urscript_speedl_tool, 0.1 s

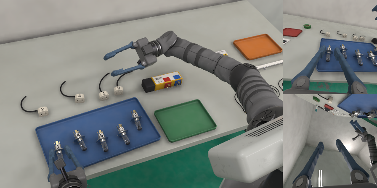R -29 854 915, -83 -1 -55, 47 52 -72, 46. L -176 985 627, -33 31 89, 94 0 35, 31. Camera 1056, 6 74 67, 100 -8 0

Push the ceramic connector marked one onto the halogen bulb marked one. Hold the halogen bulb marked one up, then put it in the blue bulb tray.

speedl(in_tool([0.077, 0.029, 0.037, -0.78, 0.61, -0.53]), a=5) # right
rq_move(160) # right
speedl(in_tool([0.000, 0.000, 0.000, 0.00, 0.00, 0.00]), a=5) # left
rq_move(191) # left
